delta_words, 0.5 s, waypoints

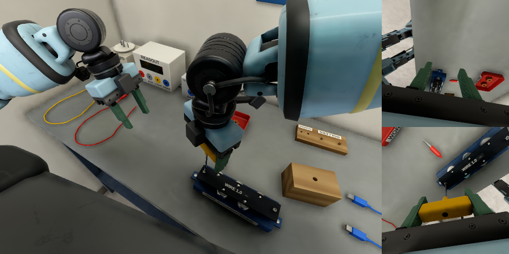R 36 331 206, 0 100 1, 56 1 -83, 75. L -143 325 313, 28 94 -18, 51 1 86, 54. Base. Camera 483, 0 76 65, 100 0 0

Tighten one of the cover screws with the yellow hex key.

R left 1 near 1 ccw 68 close 11 L right 0 tipright 1 B500500500
